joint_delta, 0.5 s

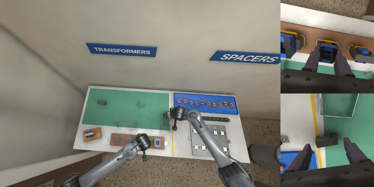R joints 1 26 -24 91 -48 -63 69, 388 -221 847, 16 1 -99, -9 100 0, 78. L joints -7 11 -57 99 -1 -86 54, 204 -16 864, 0 0 -100, 7 100 0, 36. Torso joints 626. Base. Head 0 69. Camera 216 0 1733, 36 0 -93, 0 -100 0

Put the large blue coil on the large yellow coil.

R511510455460575539462500 L500497503483499514498494 B500500500
